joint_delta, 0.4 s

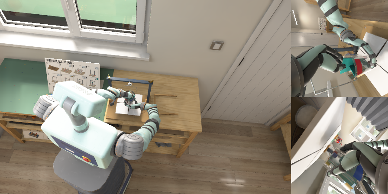R joints 48 16 -76 29 -33 79 -54, 486 1 120, 56 81 -19, -82 57 -1, 66, tips 13 -2 105, 20 77 106, 5 78 106. L joints 36 23 -52 104 33 -70 7, 468 -2 218, 57 16 -81, -32 95 -3, 8, tips 12 -30 104, 20 -50 105, 5 -49 105. Torso joints 411. Base. Camera -264 -364 1486, 51 16 -84, 41 -91 7

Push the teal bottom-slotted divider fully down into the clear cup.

R500501500502500499501485t498510501i500495500m500494500 L516499508473566494498501t500500500i500501500m500500500 B500500500
